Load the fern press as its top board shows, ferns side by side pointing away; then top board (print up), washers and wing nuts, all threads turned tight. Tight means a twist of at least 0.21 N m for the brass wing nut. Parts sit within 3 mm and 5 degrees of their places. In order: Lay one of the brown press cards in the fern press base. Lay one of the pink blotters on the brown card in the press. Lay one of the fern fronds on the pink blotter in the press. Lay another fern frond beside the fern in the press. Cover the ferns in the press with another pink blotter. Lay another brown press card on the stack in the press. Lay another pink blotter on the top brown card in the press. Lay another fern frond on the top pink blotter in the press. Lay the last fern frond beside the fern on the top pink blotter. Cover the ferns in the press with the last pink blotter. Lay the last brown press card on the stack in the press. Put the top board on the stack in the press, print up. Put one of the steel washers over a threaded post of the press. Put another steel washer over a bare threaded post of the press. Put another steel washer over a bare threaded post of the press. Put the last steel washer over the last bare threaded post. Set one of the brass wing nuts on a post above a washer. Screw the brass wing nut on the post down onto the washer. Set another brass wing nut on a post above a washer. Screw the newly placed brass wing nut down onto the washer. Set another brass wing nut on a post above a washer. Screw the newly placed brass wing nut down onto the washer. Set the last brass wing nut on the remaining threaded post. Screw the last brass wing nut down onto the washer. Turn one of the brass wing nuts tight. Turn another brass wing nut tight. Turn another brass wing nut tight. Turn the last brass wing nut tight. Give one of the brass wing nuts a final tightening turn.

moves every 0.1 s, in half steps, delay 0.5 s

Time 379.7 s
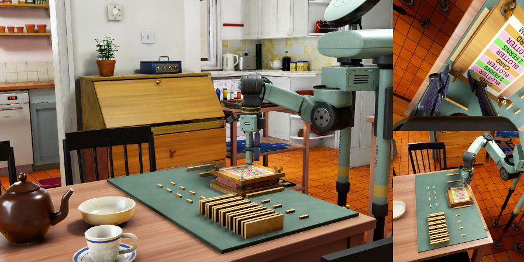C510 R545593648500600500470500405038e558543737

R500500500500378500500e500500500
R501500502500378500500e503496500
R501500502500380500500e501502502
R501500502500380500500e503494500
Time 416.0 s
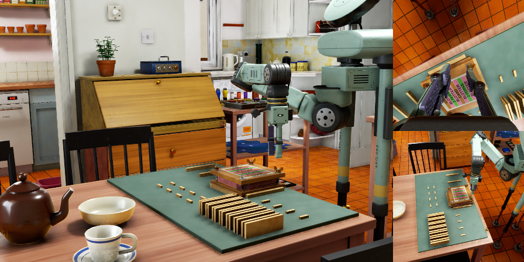C510 R566584623501600498510498401033e547529716

R581500399494486499500e503512351
R580502402494486499500e513516359
R569518417496490498500
R550536438497492500500
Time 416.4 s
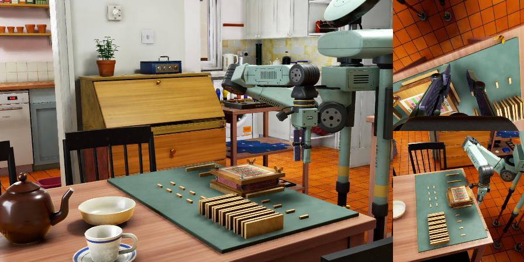C510 R581584606501600496518495402033e536530687

R526558464
R513574481497498500500
R506582491
R504578492
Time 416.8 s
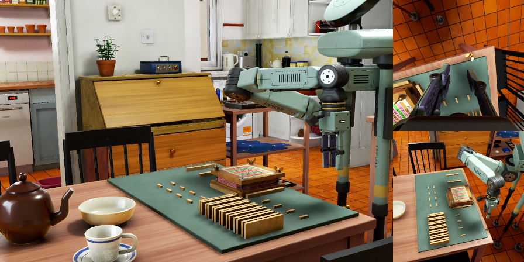C510 R601585583502600493529493405036e536532655

R504550495
R502522499
hold
hold
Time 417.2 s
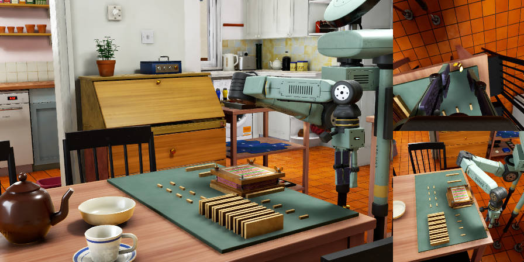C510 R606597576503600492532492405036e539535643

hold
hold
hold
hold
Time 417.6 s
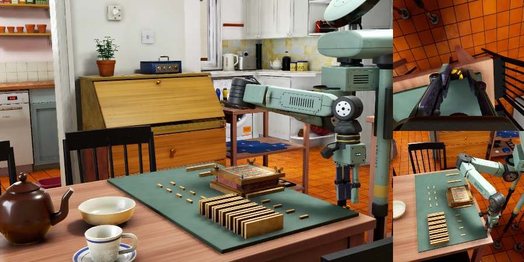C510 R607606575503600492532491406036e539539641

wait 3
R500506500500502500500
R500512503500504500500e497510500
R500516503500506500500
R500516503
R500516500
R500516500
R500512500
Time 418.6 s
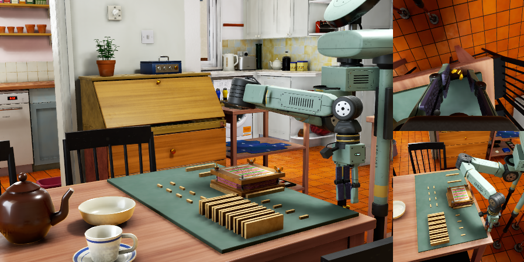C510 R607606575503600492531491405036e539539641

R500508500
hold
hold
R500502500500500500488
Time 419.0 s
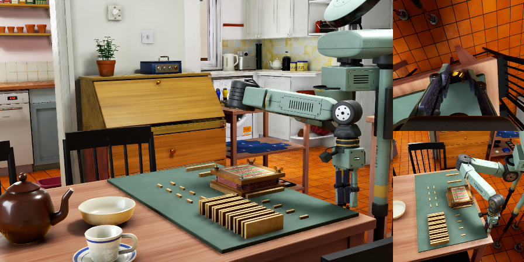C510 R607609576503600492529491405036e538541641

hold
hold
hold
hold
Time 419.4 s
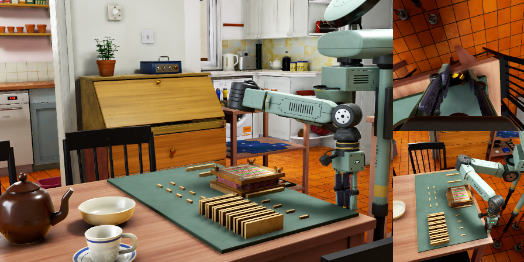C510 R607611576503600492529491405036e538542641

hold
hold
hold
R500488500
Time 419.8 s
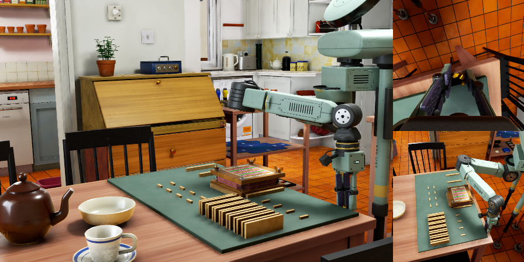C510 R607611576502600492529492405028e538542641

R500476500
R496470501
R487472499
R470472499
R452470497
R444470497
R447474498
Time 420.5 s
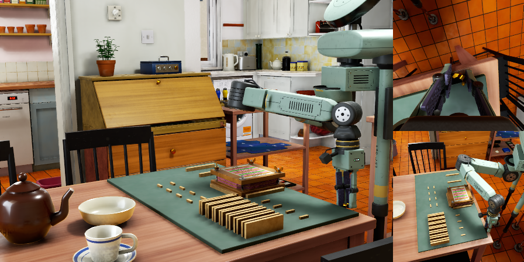C510 R607609576503600492529491405028e538540641

R464482498
hold
hold
hold
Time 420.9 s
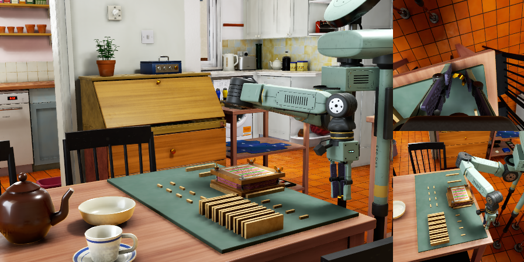C510 R601603575503600492529491405028e537538646

hold
R493470507
R483442517500504500500e498482528
R464440535500520500500
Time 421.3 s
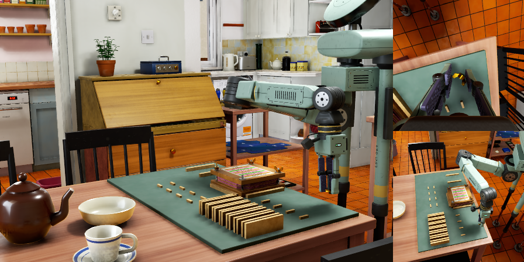C510 R594599575503600492529491405028e536538651

R445462553502538499500
R424484573504554499500
R411496585504566499500
R402502593503576500500e505494633
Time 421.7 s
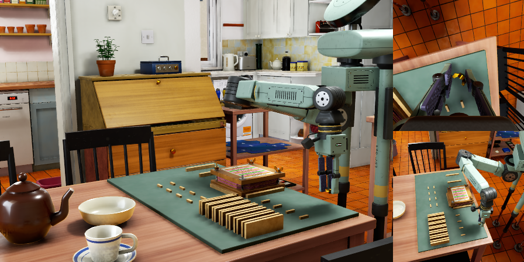C510 R594597575503600492529491405028e536537651

R403504595503576500500
R403504595503576500500
R402504593501576502500
R402504593501576502500
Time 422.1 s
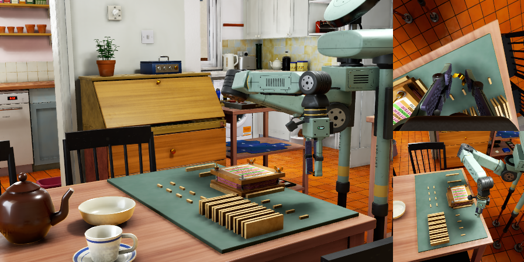C510 R583588585501600492506492401028e534533667

R403504592501574502500e544500601
R403502592500574503500e547502592
R408504589498570504500e548502579
R438512558500546503500
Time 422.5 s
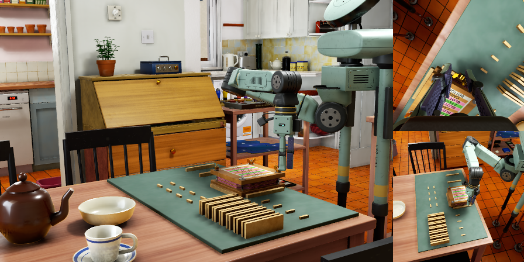C510 R563589604497600494455493411028e537532694

R478520521501518502500
R497522500
R500518497
R502512499
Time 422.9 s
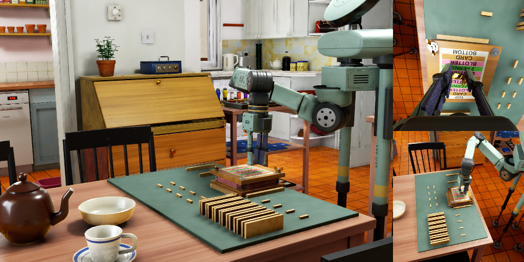C510 R543590623494600496416492446028e546532716

R500508500500498500510
R500504500
R500502500500500500500
hold
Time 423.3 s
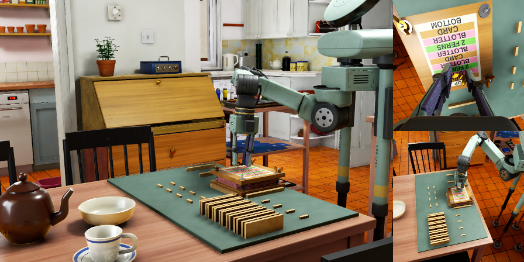C510 R535593630492600497407491465028e549532722

hold
hold
hold
R500486500
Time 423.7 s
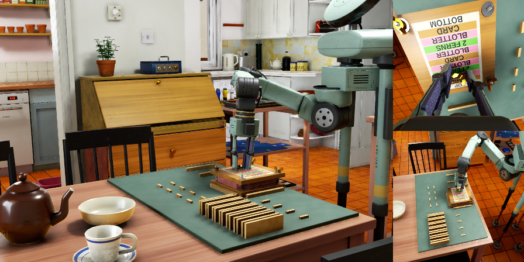C510 R535595630492600497407491465032e549533722

R500470500500496500500
R498468501500480500500
R498478501500458500496
R495490503503432500500
R495496506503414500494e490544510
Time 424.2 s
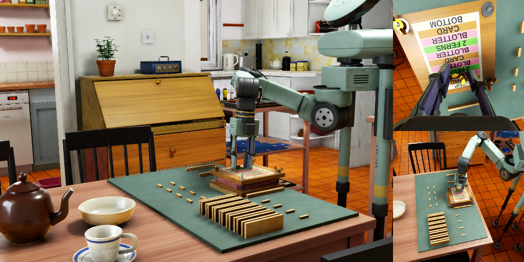C510 R535595630492600497407491465038e549533722

R495500506501404502500e489552508
R495502506501402502500e490548507
R495502506501402504500e493546507
R493500505501402504495
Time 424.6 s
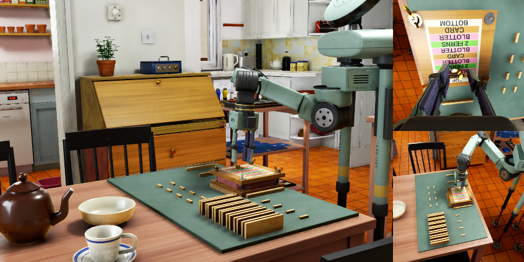C510 R535589631492600495416491447036e550533723

R495500506499400506500
R495500506499400506496
R495502506499402508500e500528507
R495502506499400508500e505508507
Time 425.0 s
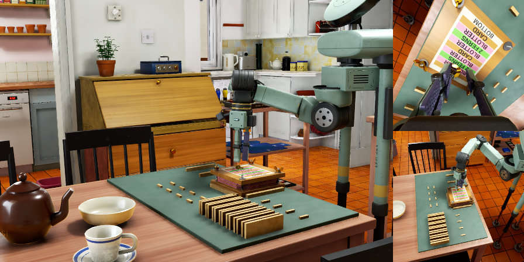C510 R534589632496600492467491406032e548542725

R495502506497400510500e506510508
R495500506496402508496e501526504
R495500506494402509500e506512508
R495502506495402511496e507506510
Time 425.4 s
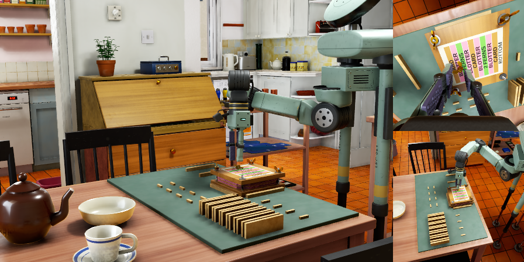C510 R533589633498599489535490407025e547551726

R495500506495402513500
R496500505494410512500e502516503
R497500502496440508500
R498500501
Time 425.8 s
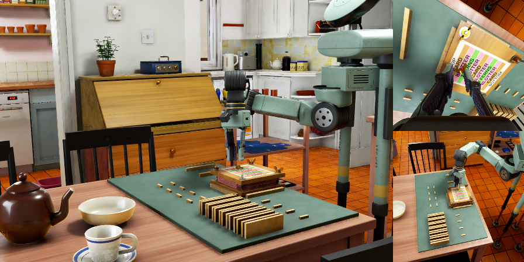C510 R532589634501599486587492451021e547555728

R500500500500496500500
hold
hold
hold
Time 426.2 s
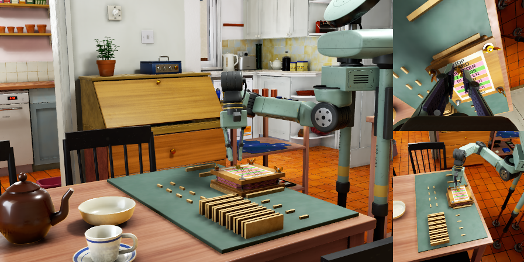C510 R531589636503598483599499515017e548557729

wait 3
R500506500
R500512500
R500516500500498500500
R500516500
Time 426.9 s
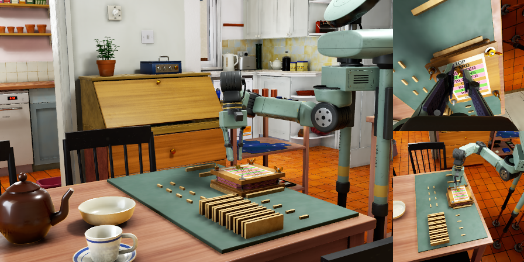C510 R531589636504598483598500519017e548557730

R500514500
R500512500
R500510500
R501508502
R501506502
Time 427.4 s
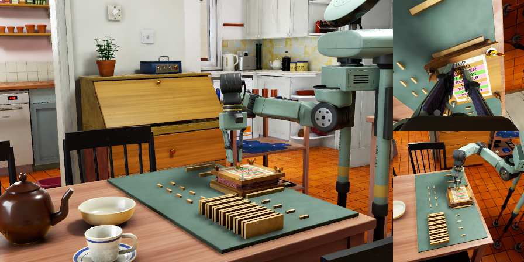C510 R531591636504598483598500520017e549558730

hold
hold
R500500500500500500490
hold
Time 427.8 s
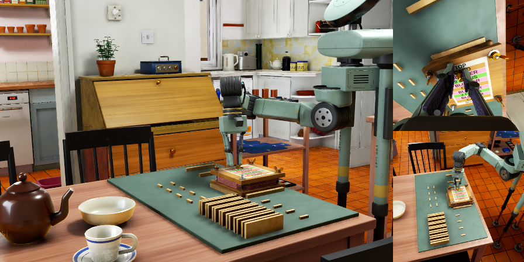C510 R530594636504598483598500520017e549560730

hold
hold
hold
hold
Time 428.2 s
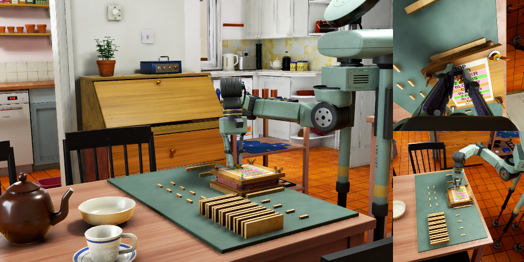C510 R531595636504598483598500520017e549560730

R500500500500500500497
hold
hold
hold
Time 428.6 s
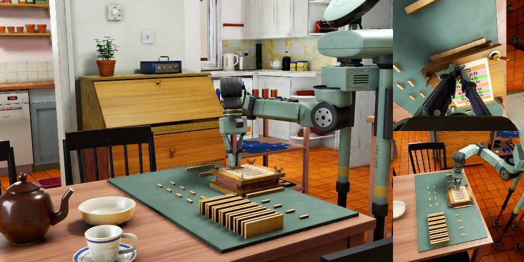C510 R531595636504598483598500520008e549560730

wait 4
R500490500500502500500
R500482500499508498500
R500478500494530492500
R500482500489554484500
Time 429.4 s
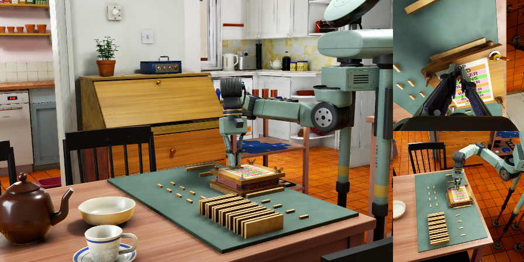C510 R531595636504598483598500520008e549560730

R501486502482576474500
R503490500480588468500
R503490500480598458500
R503490500481598452500
R503492500483592448500
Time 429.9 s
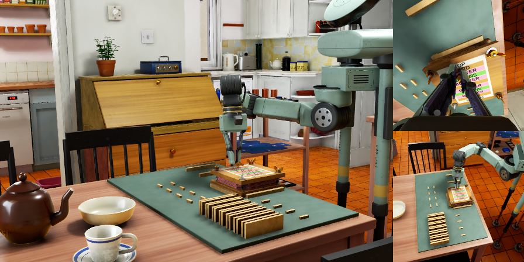C510 R531592636504598481599498512008e549559731

R504492502483592444500
R504494502484586438500
R502496503483582434500
R501498502484578428500
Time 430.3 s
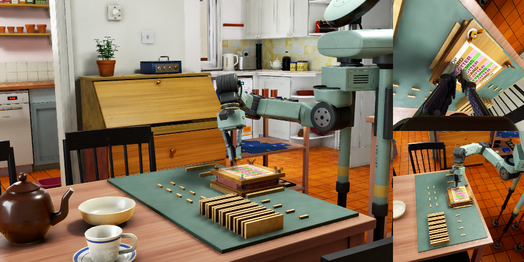C510 R531589636510593465586474456008e555561738

R503498500484572428500
R503500500485568423500
R504502502484562418500
R502502503483554417500
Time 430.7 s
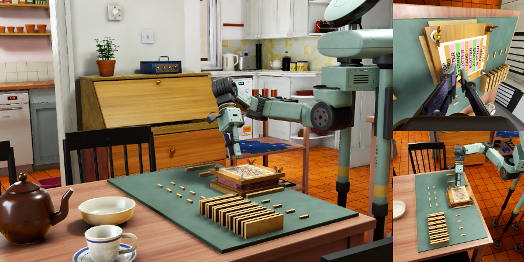C510 R532588636516583446528444422008e564564745

R502502503485548415500
R501506502489538425500
R501508502492528440500e522528507
R502512499495514465500e511524502
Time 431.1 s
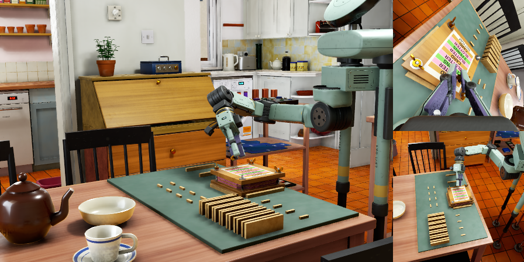C510 R532587636521566428456440433008e572569751

R500514500496506483500
R500510500
hold
R502502499501500502500
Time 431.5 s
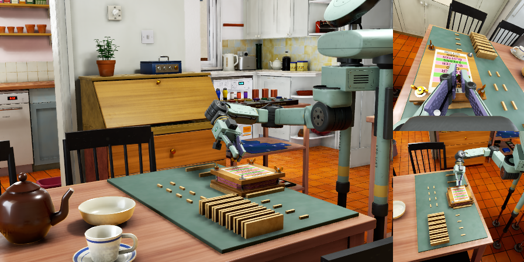C510 R533588637526544414411475461008e579575754

hold
R500500500
hold
R500504500
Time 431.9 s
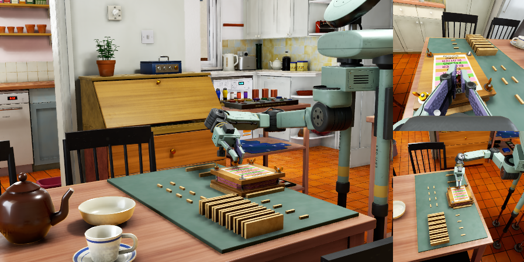C510 R533590637527537411406490468008e581579754

R500508500
R500512500
R500510500500500500509
R500506500
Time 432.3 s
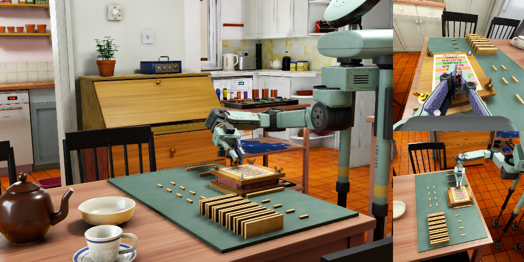C510 R533591637526537411406489468008e581579754

hold
hold
R500500500500500500505
R500498500
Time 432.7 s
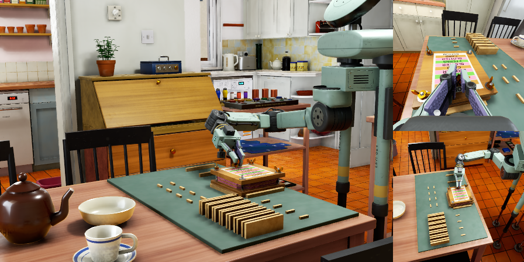C510 R533592637526537411406489467008e581579754

R500494500500500500508
R500490500
R500488500503500500500
R500482500515500504500
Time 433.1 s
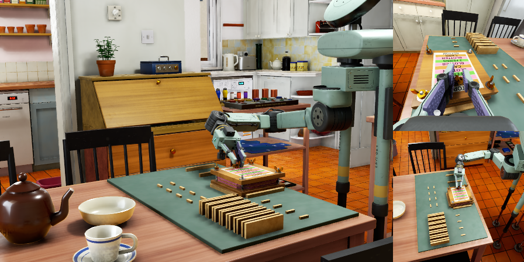C510 R533593637526537411406489468018e581579754

R500476500526498513500
R502478499532488529500
R499484498530476543500
R499492496529462558500
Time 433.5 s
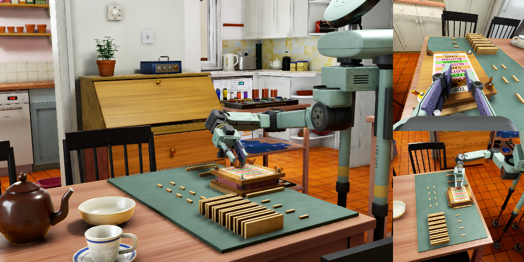C510 R533591637526537411406489468028e581579754

R499498496526452565500
R499500496526444565500
R498502494528438561500
R498500494530434557500
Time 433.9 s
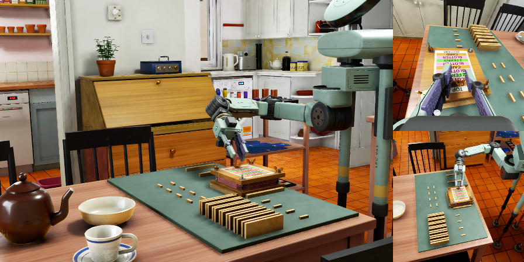C510 R533587637524556421410483460028e578566754

R499500496530432550500
R498500497534428545500
R498500497535426539500e451458444
R497498495536424534500
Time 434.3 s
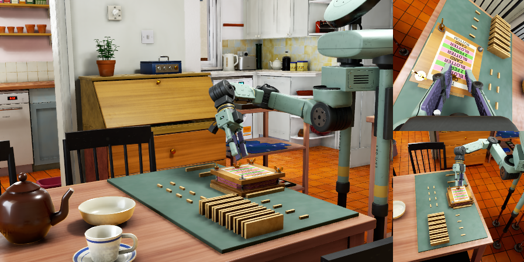C510 R533587636518579441444459428028e570553749

R499500496537424528500
R499502496534434520500
R500504497526448513500
R499506498517468507500
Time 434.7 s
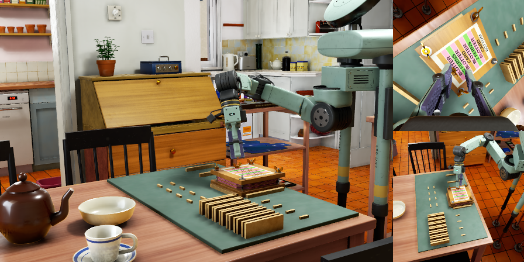C510 R532587635510594468500468405028e561542739

R500508500507488503500
hold
R501504502
hold
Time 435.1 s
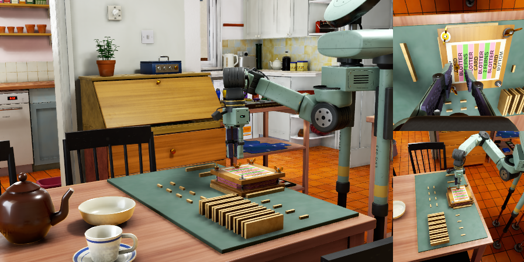C510 R532587634503600492546492412028e552534727

hold
R500510500500504500500
R501518502500510500500
R503522500500510500500
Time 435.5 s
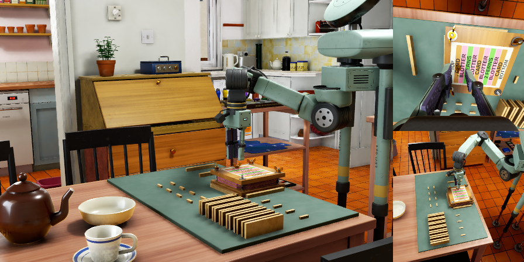C510 R532588634500600500559500419028e550532723

R503520500
R500520500500502500500
R500518500
R500512500
R500508500
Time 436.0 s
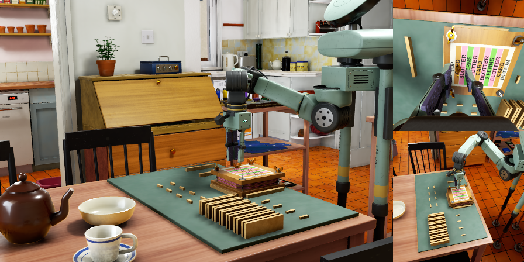C510 R532590634500600500556500417028e550533723

hold
hold
hold
R500500500500500500472
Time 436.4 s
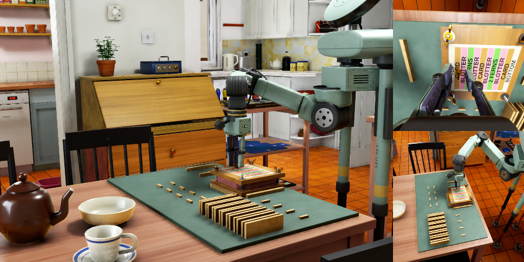C510 R532594634500600500554500416028e549534723

hold
hold
hold
hold
hold
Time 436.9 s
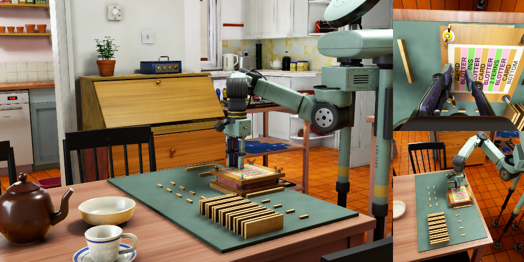C510 R532595634500600500554500416028e549535723

hold
hold
hold
hold
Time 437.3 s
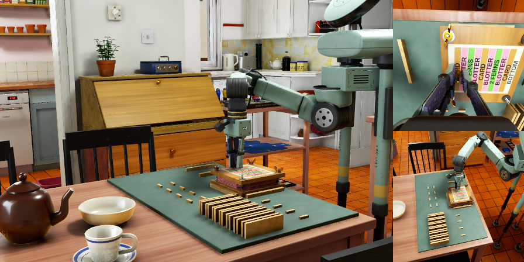C510 R532595634500600500554500416012e549535723

R500478490500498500500
R502456482500492500500
R503456476500472500500
R502470474500448500500
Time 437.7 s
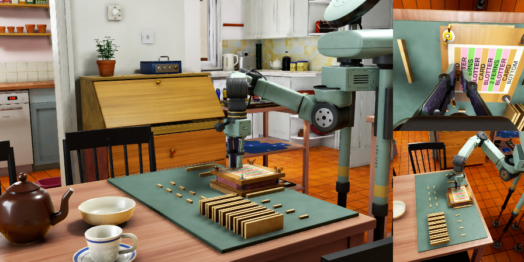C510 R532595634500600500554500416012e549535723

R500484473500426500500
R502492472500412500500
R503496469500402500500
R503498469500398500500
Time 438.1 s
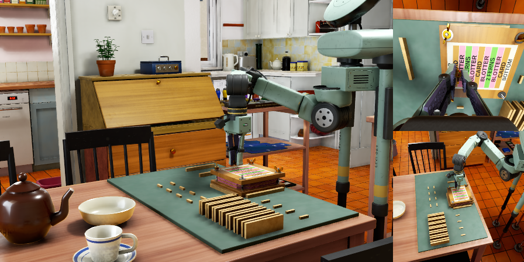C510 R532592633500600500555500416011e549533722

R501498470500396500500
R501498470500396500500e483508468
R503498469500394500500e487500470
R503498469501396502500e484506467
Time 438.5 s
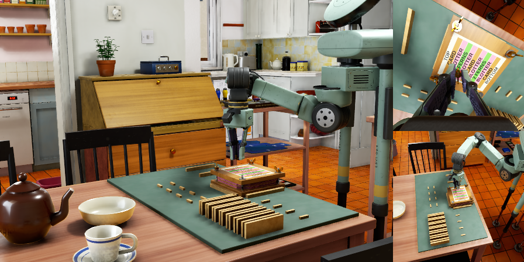C510 R533586627500600500587500451011e545535716

R503498469498396501500e489496471
R501498470500396500500e490494472
R501498470500394500500e487506468
R503500469500396500500e492494471
